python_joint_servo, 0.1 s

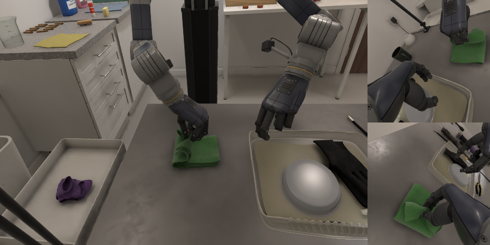R joints -11 47 -9 55 34 -92 -70, 541 5 825, 1 -16 -99, -4 99 -16, 3, tips 13 36 124, 22 54 125, 6 55 124, -10 43 56, -22 42 51. L joints 52 55 -70 82 65 -66 -21, 565 215 874, 0 -1 -100, -77 64 0, 46, tips 15 -16 124, 24 -77 126, 7 -77 125, -10 -40 66, -21 -39 59. Torso joints 571. Base. Camera 1062 78 1267, -79 -14 -60, -11 99 -8
right.servo_j([-0.198, 0.818, -0.163, 0.956, 0.586, -1.606, -1.221])
right.gripper.move(0.003)
right.move_thumb(0.013, 0.036, 0.124)
right.move_index(0.022, 0.054, 0.125)
right.move_middle(0.006, 0.055, 0.124)
right.move_ring(-0.010, 0.043, 0.056)
right.move_little(-0.022, 0.042, 0.051)
left.servo_j([0.904, 0.958, -1.225, 1.425, 1.131, -1.153, -0.373])
left.gripper.move(0.046)
left.move_thumb(0.015, -0.016, 0.124)
left.move_index(0.024, -0.077, 0.126)
left.move_middle(0.007, -0.077, 0.125)
left.move_ring(-0.010, -0.040, 0.066)
left.move_little(-0.021, -0.039, 0.059)
torso.move(0.571)
base.move(0.000, 0.000, 0.000)

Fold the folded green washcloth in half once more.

right.servo_j([-0.242, 0.822, -0.173, 0.895, 0.577, -1.536, -1.208])
right.gripper.move(0.000)
right.move_thumb(0.020, 0.073, 0.106)
right.move_index(0.020, 0.036, 0.117)
right.move_middle(0.005, 0.040, 0.116)
right.move_ring(-0.011, 0.042, 0.056)
right.move_little(-0.021, 0.041, 0.052)
left.servo_j([0.903, 0.963, -1.221, 1.414, 1.142, -1.156, -0.391])
